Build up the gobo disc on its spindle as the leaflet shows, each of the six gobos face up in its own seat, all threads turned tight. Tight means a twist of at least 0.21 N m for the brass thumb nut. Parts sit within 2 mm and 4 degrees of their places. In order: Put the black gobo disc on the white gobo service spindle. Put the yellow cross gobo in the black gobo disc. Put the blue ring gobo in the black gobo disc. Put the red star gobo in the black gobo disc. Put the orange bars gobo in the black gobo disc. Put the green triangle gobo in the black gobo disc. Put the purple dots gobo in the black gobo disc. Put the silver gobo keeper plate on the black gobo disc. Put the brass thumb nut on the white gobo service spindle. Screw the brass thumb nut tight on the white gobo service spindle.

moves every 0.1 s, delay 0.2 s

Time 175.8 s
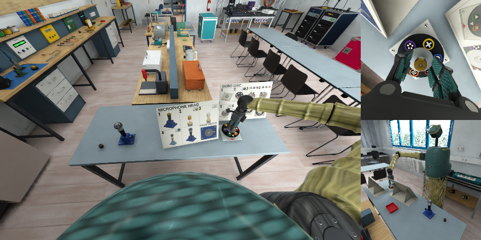C550 R589675383500600500552500586048e664572300 E490550

R499499500500450500500
R499500500500449500500
R500500500500449500500e500502501
R500499500500449500500
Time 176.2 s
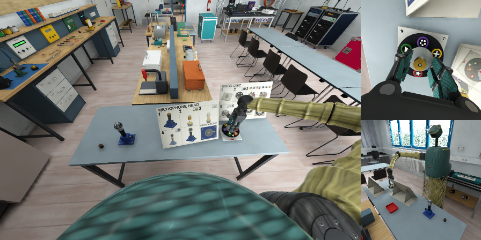C550 R589675383500600500488500599048e664571301 E490550

R499499500500450500500
R499499500500450499500
R499499500500449499500
R499499500500449500500
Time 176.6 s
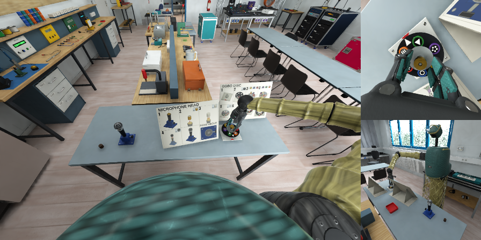C550 R589675383500600500417500555048e664571301 E490550

R500500500500455500500
R500500500500465500500e501503499
R499499500500478500500
R499500499500490500500
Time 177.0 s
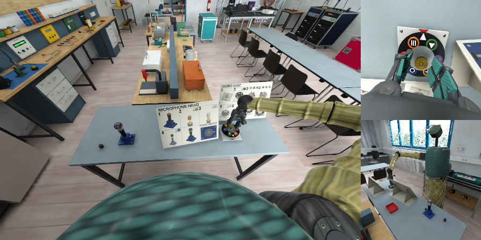C550 R589675384500600500400500498048e664571301 E490550

hold
hold
R499499500500501500460
R499499500500500500460
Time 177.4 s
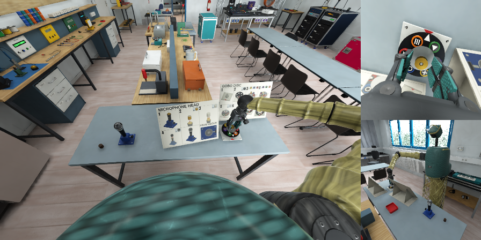C550 R589675383500600500400500493048e664571301 E490550

R500499500500500500460
R500500499500500500466
hold
hold
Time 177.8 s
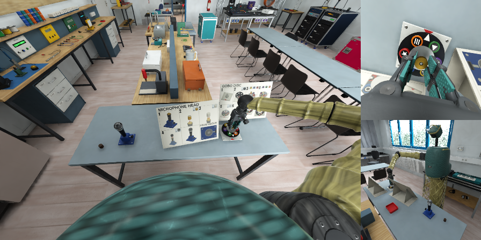C550 R589675383500600500400500493028e664571301 E490550

R499500500500506500500
R499500500500517500500
R499500500500530500500
R499500500500542500500
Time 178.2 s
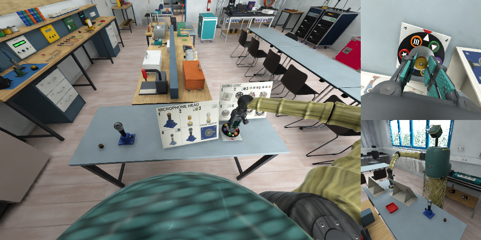C550 R589675383500600500400500505027e664571301 E490550

R499500499500548500500
R498500500500550500500
R497500500500551500500
R497500500501551500500e501504500
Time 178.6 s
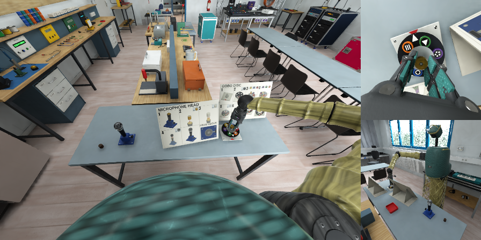C550 R590675383500600499432501574027e664571301 E490550

R497500501501550501500
R498500501501551501500
R497500501501551501500
R497500501501551500500
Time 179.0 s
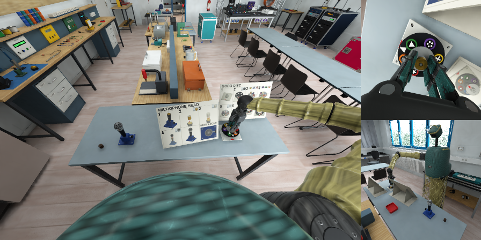C550 R589675383500600499492501600026e664572301 E490550

R497500501501551500500
R497500502501551501500
R497500502501550501500
R497500502501551500500
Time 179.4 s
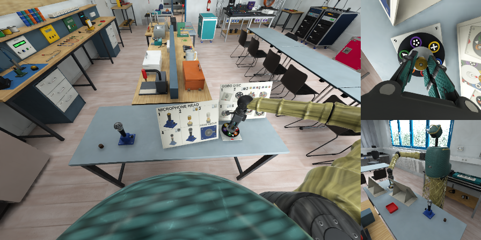C550 R589675383500600499571500571026e664572301 E490550

R498500502501551500500e501504499
R498500501501551500500
R499500501501551500500
R499500501501544500500
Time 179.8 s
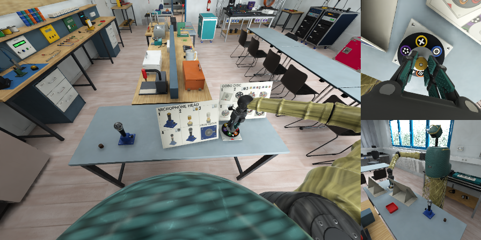C550 R589675383500600499599500512026e664572300 E490550

R499500501501533500500
R499499501501520500500
R499499501501508500500
hold
